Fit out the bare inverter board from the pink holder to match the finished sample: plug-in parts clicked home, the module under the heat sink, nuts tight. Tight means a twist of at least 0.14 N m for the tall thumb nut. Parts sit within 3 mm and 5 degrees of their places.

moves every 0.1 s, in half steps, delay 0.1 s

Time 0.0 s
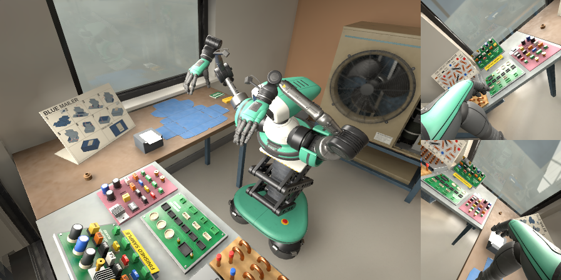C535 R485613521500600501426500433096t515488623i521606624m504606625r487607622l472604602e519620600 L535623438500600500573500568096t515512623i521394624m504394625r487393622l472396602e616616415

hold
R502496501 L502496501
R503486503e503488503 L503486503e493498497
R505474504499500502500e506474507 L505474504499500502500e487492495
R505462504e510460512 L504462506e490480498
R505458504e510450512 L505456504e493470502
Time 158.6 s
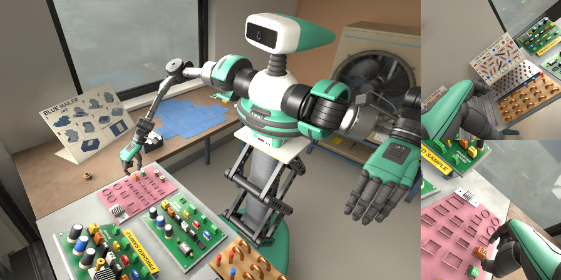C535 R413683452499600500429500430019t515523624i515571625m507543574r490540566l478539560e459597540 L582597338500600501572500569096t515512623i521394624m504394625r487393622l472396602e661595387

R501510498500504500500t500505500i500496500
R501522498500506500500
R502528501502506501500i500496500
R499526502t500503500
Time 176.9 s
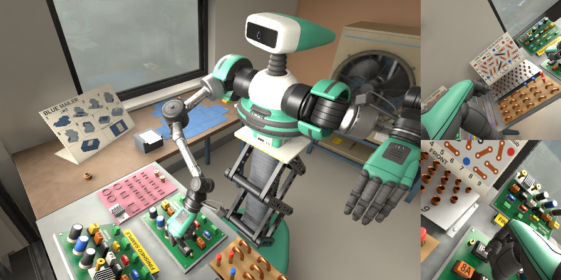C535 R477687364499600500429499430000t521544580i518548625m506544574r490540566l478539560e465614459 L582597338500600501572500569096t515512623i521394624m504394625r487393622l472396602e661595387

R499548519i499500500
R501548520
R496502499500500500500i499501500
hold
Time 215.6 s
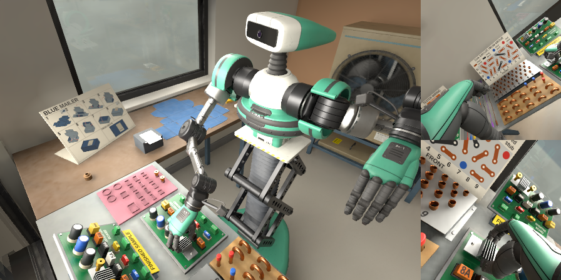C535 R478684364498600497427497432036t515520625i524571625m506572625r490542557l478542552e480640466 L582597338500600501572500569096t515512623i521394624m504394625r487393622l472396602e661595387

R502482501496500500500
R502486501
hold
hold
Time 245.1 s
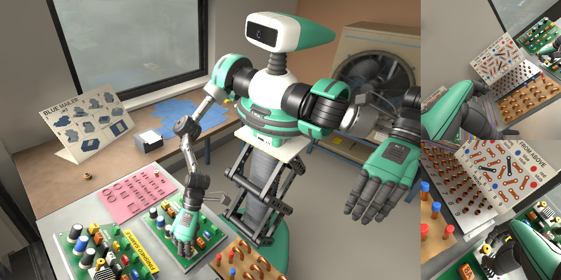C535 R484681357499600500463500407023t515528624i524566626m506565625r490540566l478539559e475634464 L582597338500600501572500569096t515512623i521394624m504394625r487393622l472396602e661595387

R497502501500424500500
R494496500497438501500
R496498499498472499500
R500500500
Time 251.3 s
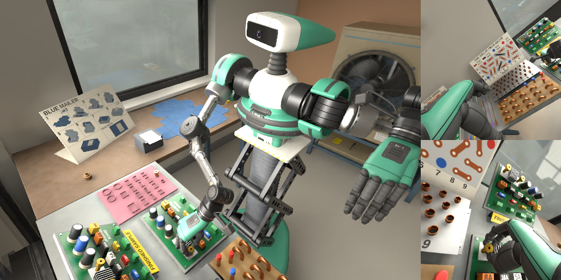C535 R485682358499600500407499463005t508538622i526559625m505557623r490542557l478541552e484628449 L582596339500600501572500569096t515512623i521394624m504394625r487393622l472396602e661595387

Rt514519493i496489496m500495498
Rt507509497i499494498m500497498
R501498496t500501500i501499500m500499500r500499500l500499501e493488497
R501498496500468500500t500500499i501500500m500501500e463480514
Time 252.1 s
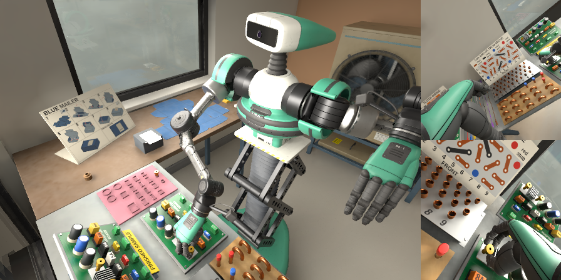C535 R485682357499600501438500422013t508533622i527562624m505561624r490541556l478540552e474625456 L582597338500600501572500569096t515512623i521394624m504394625r487393622l472396602e661595387

R502496501499390497500t507494502i498502501m501507501r500499506l501499505
R500496500498416499500i497501500m501507501r500500505l501499505
R498496499498456499500t504497501m501502501r500500503
R497500501498486499500m500498501r500500502l500500502
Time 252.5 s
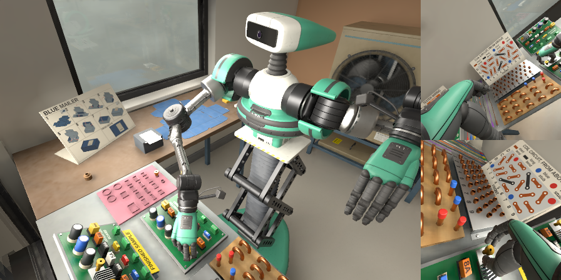C535 R485682357499600500499500400024t515528624i524565625m506569625r490540562l479539557e465621463 L582597338500600501572500569096t515512623i521394624m504394625r487393622l472396602e661595387

R497500501m500497500r500500502l500500502
Rr500500502
Rt499501501i500498501m500497500r500500503l501500502
R500500500t498503500i500496500m500495500
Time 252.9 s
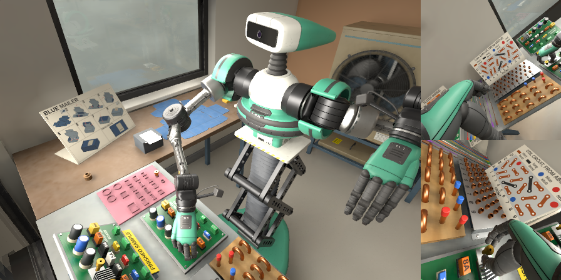C535 R485682357499600500501500400022t517528624i524565625m506566625r490540564l478539559e465621463 L582597338500600501572500569096t515512623i521394624m504394625r487393622l472396602e661595387

R502498501t498504500i500495500m500495500
R502498501t499504500i500495500m500495500
R502500501t500504500m500499500
Rt501509497i499495498m500494497l500500499
R502502501501506498500t503528488i497486494m499485492r500500498l500500498
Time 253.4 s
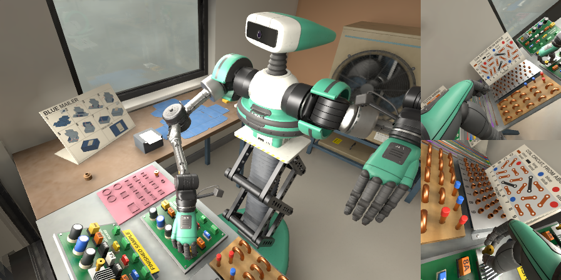C535 R485682357499600500501500400015t515531625i524561626m506562626r490540566l479539560e465621463 L582597338500600501572500569096t515512623i521394624m504394625r487393622l472396602e661595387

R502502501501538498500t504532485i497484493m499483491r500500497l500500497
R500502500500572500500t503529487i497486494m499484492r500500497l501500497
R499500502500594500500t502530485i497487494m499482491r500500497
R497500501502600501500t503532484m499479490r500500497l501501498
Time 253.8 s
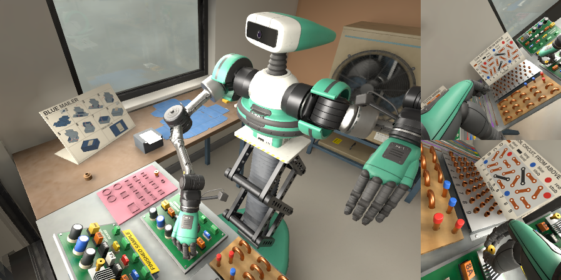C535 R485682357500600500477500403008t516535623i524556624m506562625r490540563l479539557e467623462 L582597338500600501572500569096t515512623i521394624m504394625r487393622l472396602e661595387

R494502500502602501500t507534482i498487494m499476488r500500497l500500498e557514451
R493502502502596501500t510536480i498486494m497473486r500500497l500500498
R494502504502564501500t513535481i498489495m496476488r500500497l500500498
Rt514530485i497493497m498479490l500501498
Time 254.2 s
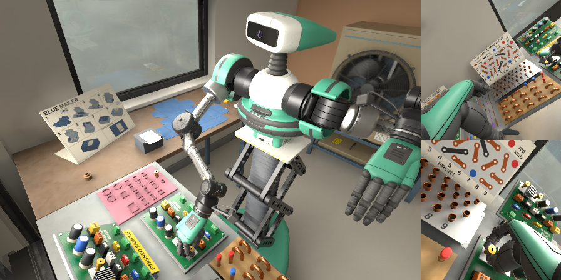C535 R486682357500600500422500438007t508536622i524553623m507564626r491540560l479539554e477626454 L582597338500600501572500569096t515512623i521394624m504394625r487393622l472396602e661595387

R494500504502506501500t515525489i497496499m499480491r499501498l500501498
Rt515522491i497497499m501482492
Rt508519492i498497499m501482492r500501499l500501499
Rt501510496i499499499m499491496
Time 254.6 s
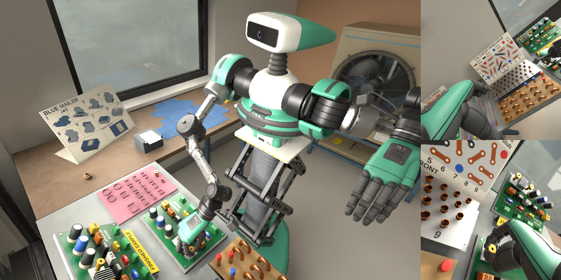C535 R486682356499600500415499448006t517538622i523553623m506565626r490540557l479540552e480627451 L582597338500600501572500569096t515512623i521394624m504394625r487393622l472396602e661595387

R493502506t496499500i501500500m499500500r500499501l500500501
Rt493496501i501501500m499501500r500499501l500499501
Rt494496501i500502500m499502500
R491490514t495497500i500503500m500502500
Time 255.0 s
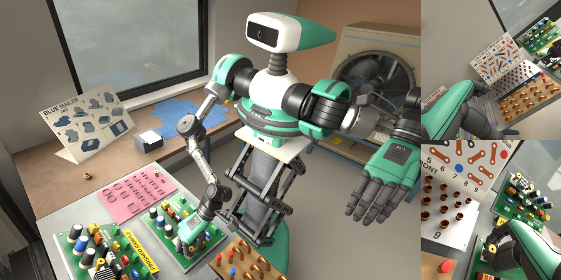C535 R486682356499600500415499448007t519538622i524553623m505566627r490540558l478541552e480626451 L582597338500600501572500569096t515512623i521394624m504394625r487393622l472396602e661595387

R482466525500498500500t498497500i500503500m500502500
R468456550t499492501i500509501m501504499r500500502l501500502
R455466579502496501500t500492501i499506500m501502499r500501505l500500502e432496568
R453484596501492498500i499507501m501499499l501499505e429500587
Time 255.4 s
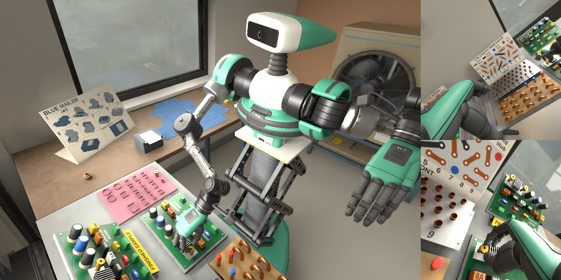C535 R483677361499600500415499448017t514533623i525561624m505569626r490540558l478540553e475626456 L582597338500600501572500569096t515512623i521394624m504394625r487393622l472396602e661595387

R449496601501492498500t501497501r500499503l500499504e432500601
R449500603503492499500m501498500r500500502l500499504e440498608
R450500605503490499500r500500502l500500502e448492611
R447500606503490499500e455486615
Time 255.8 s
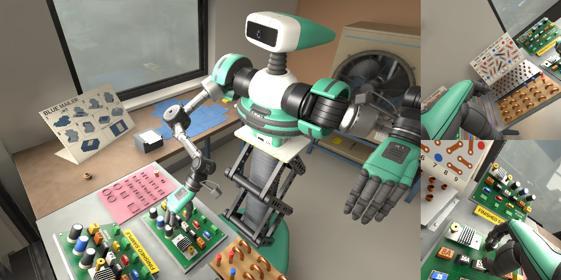C535 R473675380499600499417499444026t515526624i524567625m506568625r490540563l478539558e462626475 L582596338500600501572500569096t515512623i521394624m504394625r487393622l472396602e661595387

R447500606501492498500r500500502e463480616
R447500606502492501500e471474617
R447500606502492501500e481466619
R448500604503492499500e489460620
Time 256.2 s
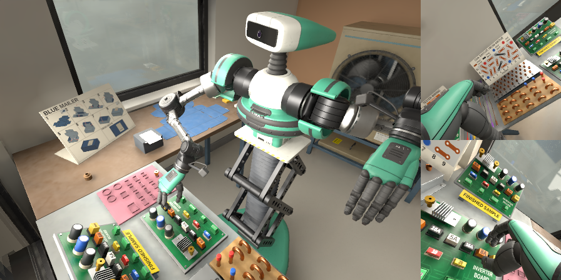C535 R462675404499600500421499439026t515526624i524567625m507568626r490540566l479539559e454621504 L582597338500600501572500569096t515512623i521394624m504394625r487393622l472396602e661595387

R448498604501494498500e498452619
R448500604500494500500e508448616
R448500604500494500500e515438613
R448500604500494500500
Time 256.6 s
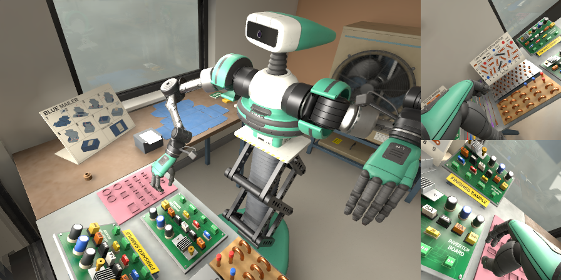C535 R453675423499600500424500435026t515526624i524567625m507568626r490540566l479539559e454613522 L582597338500600501572500569096t515512623i521394624m504394625r487393622l472396602e661595387

R448500604500494500500
R449504601500492500500
R451512597
R459526581500494500500
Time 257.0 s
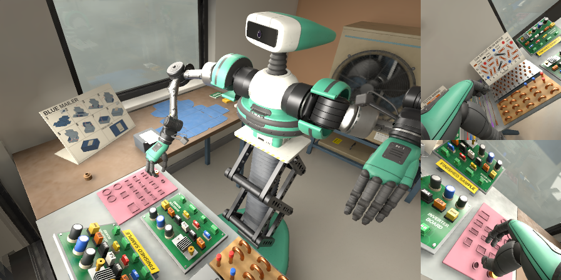C535 R443675444499600500427499432026t515526624i524567625m507568626r490540566l479539559e461600542 L582596338500600501572500569096t515512623i521394624m504394625r487393622l472396602e661595387

R471542555
R482540530
R491522512
hold
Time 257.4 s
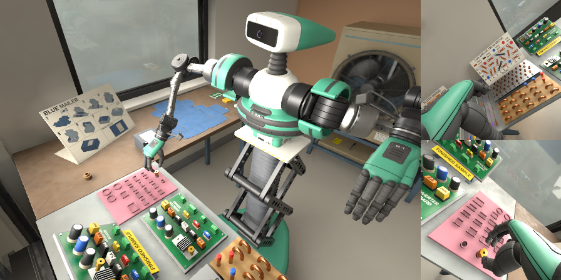C535 R437682456499600500429499430026t515526624i524567625m507568626r490540566l479539559e465594549 L582596338500600501572500569096t515512623i521394624m504394625r487393622l472396602e661595387

hold
R502500501
R502502501
R500512500
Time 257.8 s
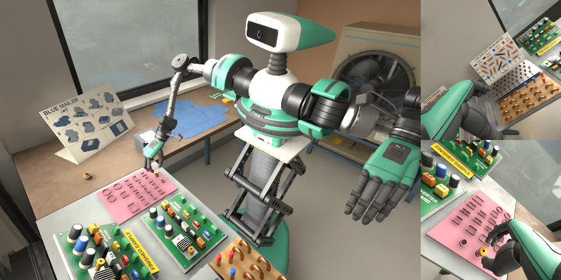C535 R437683457499600500429499430026t515526624i524567625m507568626r490540566l479539559e465594549 L582596338500600501572500569096t515512623i521394624m504394625r487393622l472396602e661595387

R500522500503500499500
R500528500
R500524500
R500516500
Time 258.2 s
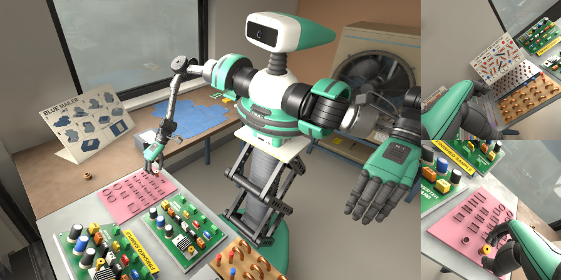C535 R437687457500600501429501430026t515526624i524567625m507568626r490540566l479539559e464596548 L582597338500600501572500569096t515512623i521394624m504394625r487393622l472396602e661595387

R500506500
hold
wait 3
R501498498
hold
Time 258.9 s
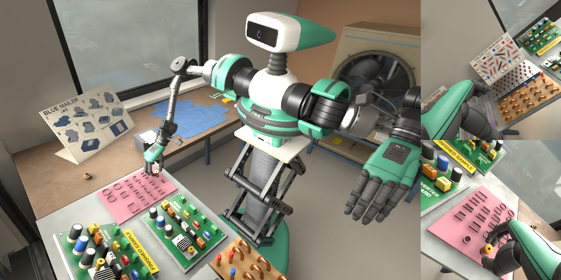C535 R437689457500600501429501430026t515526624i524567625m507568626r490540566l479539559e464597547 L582597338500600501572500569096t515512623i521394624m504394625r487393622l472396602e661595387

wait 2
Rt500505500i500496500m500494500
hold
Rt500505500i500496500m500494500
Rt500504500i500496500m500494500
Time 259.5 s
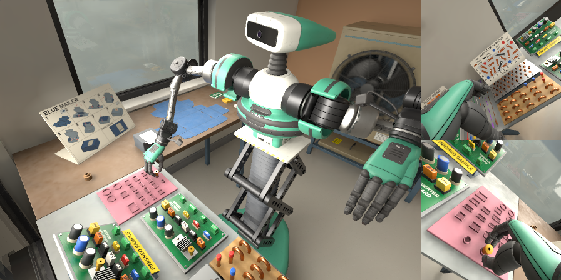C535 R437689457500600501429501430019t515530624i524564625m507564626r490540566l479539559e464597547 L582596338500600501572500569096t515512623i521394624m504394625r487393622l472396602e661595387

Rt500504500i500496500m500494500
Rt500499500i500495500m500499499
Rt500505499i499499500m500498499
Rt500507498i499500499m500498498r500501498l500500498
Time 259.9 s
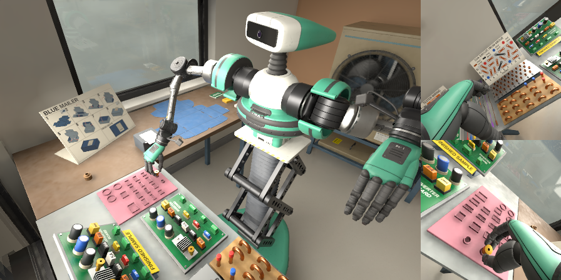C535 R437688457500600501429501430015t515530625i524561626m507559626r490540566l479539559e464597547 L582597338500600501572500569096t515512623i521394624m504394625r487393622l472396602e661595387

R501484498t500508498i499499499m500497499r500500497
R502454494i500497499l501500497
R510434480t500505499m499496499r500500497l501501498
R520432458
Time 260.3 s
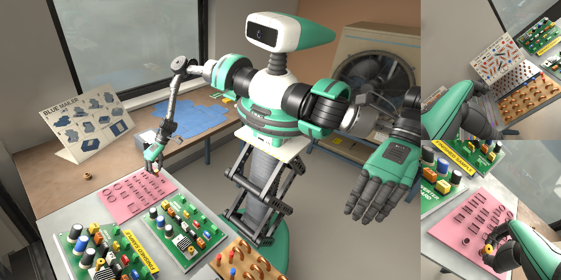C535 R437685456500600501429501430014t515532624i524562625m507560626r491540563l479539557e464596548 L582597338500600501572500569096t515512623i521394624m504394625r487393622l472396602e661595387

R532448433
R537468412
R542486400e460558423
R544494395
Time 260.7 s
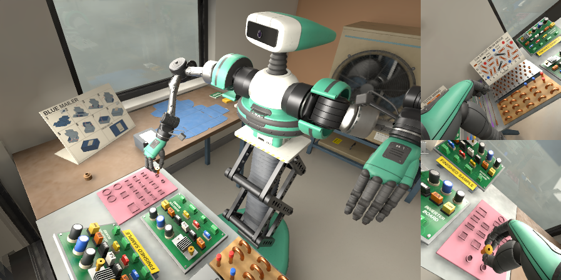C535 R442674444500600501429501430013t515531625i524561625m506559626r491540561l479540556e461599543 L582596338500600501572500569096t515512623i521394624m504394625r487393622l472396602e661595387

R545498393
R546500394
R546498394500502500500
R546498394e491544388
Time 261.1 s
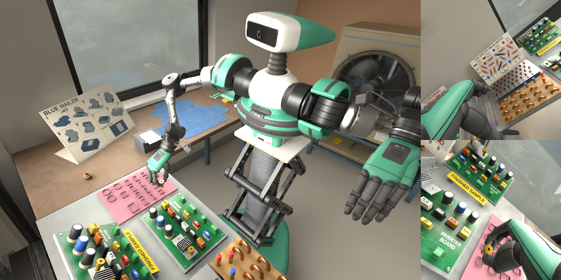C535 R451674423500600501429501430013t515531625i524561625m506559626r491540561l479540556e454612524 L582596338500600501572500569096t515512623i521394624m504394625r487393622l472396602e661595387

R546498394e498536386
R545500393e506530387
R546500395e517528387
R544498395e524520390
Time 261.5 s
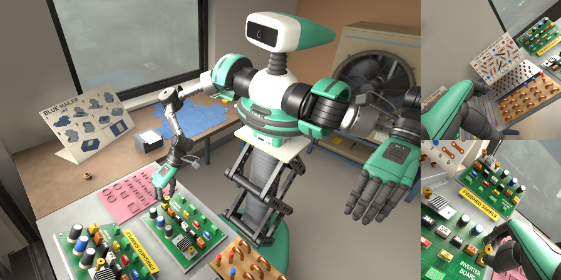C535 R459674401500600501428501431013t515531625i524561625m506559626r491540561l479540556e453620500 L582597338500600501572500569096t515512623i521394624m504394625r487393622l472396602e661595387

R545500397e530514392
R542504400
R537514413500502500500
R527524433m500498499r499501499l500500499
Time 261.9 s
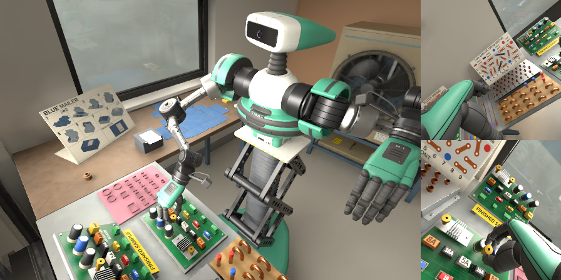C535 R468674380500600502428501431013t515531625i524561625m506559626r491540561l479540556e459623478 L582597338500600501572500569096t515512623i521394624m504394625r487393622l472396602e661595387

R517526460
hold
R501504498
hold
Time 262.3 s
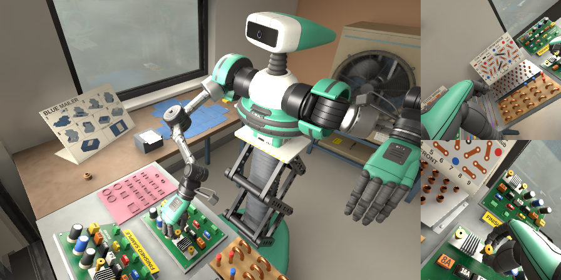C535 R472678370500600502427501431014t515531625i524561625m506559626r490541561l479540555e464625469 L582597338500600501572500569096t515512623i521394624m504394625r487393622l472396602e661595387

hold
R499502502497500501500
R497504501496500500500
R497506501
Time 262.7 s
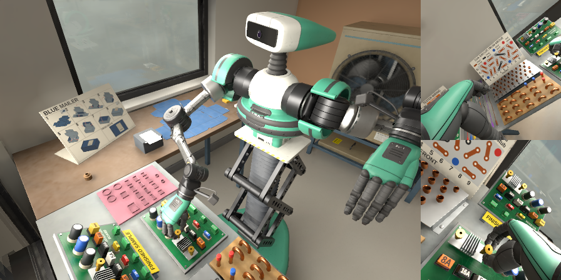C535 R472678370499600501427500431014t515531625i524561625m506559626r490541561l479540555e464625469 L582597338500600501572500569096t515512623i521394624m504394625r487393622l472396602e661595387

R499508502
R499508502
R500508500
hold
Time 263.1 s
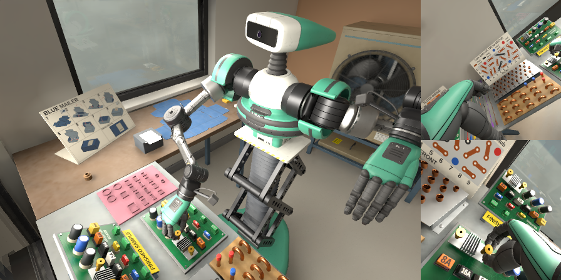C535 R472680371500600500427499431014t515531625i524561625m506559626r490541561l479540555e464626470 L582597338500600501572500569096t515512623i521394624m504394625r487393622l472396602e661595387

hold
R500500500499500502500
hold
hold
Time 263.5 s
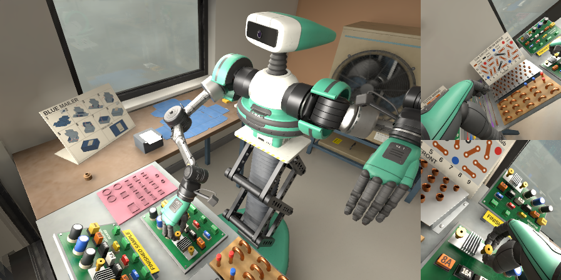C535 R472681370499600500427499431013t515531625i524561625m506559626r490541561l479540555e465626470 L582597338500600501572500569096t515512623i521394624m504394625r487393622l472396602e661595387

hold
Rt500503499i500499500m500499500
Rt501500500i500500501m500499500
Rt500499500i500501500m500501500
R496500500500498500500t500498500i500502500m500502500
R477494504500488500500t500498500i500503499m500503500
R462488505500478500500t500497500i500503500m500503500
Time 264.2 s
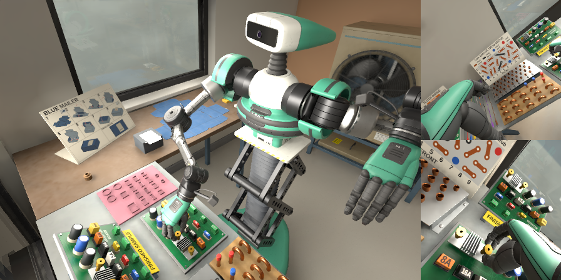C535 R471681370499600500428499430017t515529625i524563626m506561626r490541561l479540555e465626470 L582597338500600501572500569096t515512623i521394624m504394625r487393622l472396602e661595387

R479490488500474500500t500497500i500502500m500503500
R513496466501472498500t500499500m500504500r500500501l500500501e501486479
R545500466500470500500r500500502l500500502e507490475
R558498481500470500500t504503500
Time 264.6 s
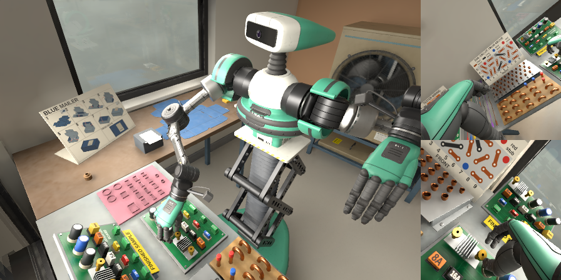C535 R468679368499600500442500419027t509522625i524565625m506565626r490541561l478540555e462624471 L582596339500600501572500569096t515512623i521394624m504394625r487393622l472396602e661595387

R555498508498470499500t510507500r500500502
R529500530500474500500t507508499l500499501
R492502544500480500500t501502500r500500502
R467500541500486500500t499500500l500500501
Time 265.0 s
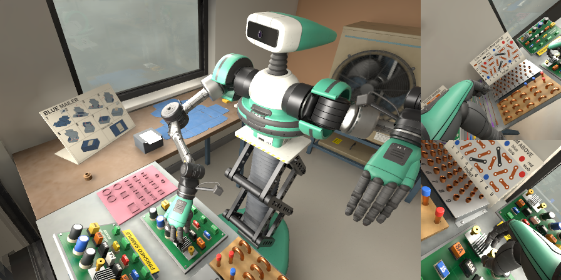C535 R477679370499600500459500409022t517528625i524565626m506566626r490541563l478540557e461623473 L582597338500600501572500569096t515512623i521394624m504394625r487393622l472396602e661595387

R445500526m500497499l501500501
R443502511501498498500m499491497r500499501l501500501
R452502491i498495499
R476500472i498494499m500499500l500500501
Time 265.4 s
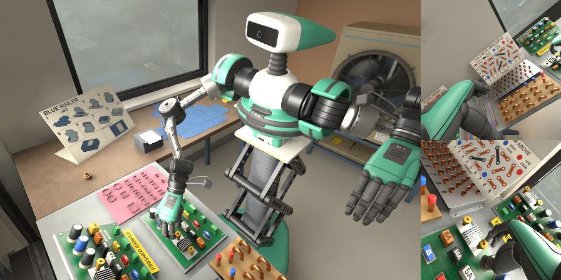C535 R468680373499600500464499407024t515528625i525568626m506565625r490540565l479539558e458622479 L582597338500600501572500569096t515512623i521394624m504394625r487393622l472396602e661595387

R511498459i499499500e514494458
R534500460
R552500477r500500501
R558500494
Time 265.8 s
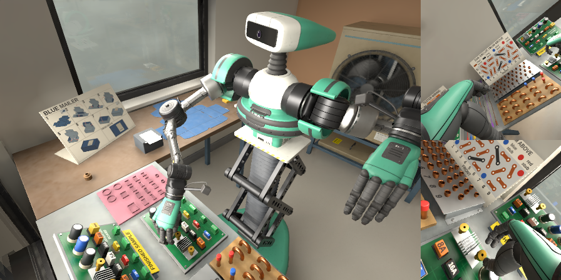C535 R470680367499600500463500407028t505522625i523566626m506565625r490540566l478539559e460621472 L582596338500600501572500569096t515512623i521394624m504394625r487393622l472396602e661595387

R550500515t511507500
R527500530t510509499
R492500540t502502499
R464500538t499500500
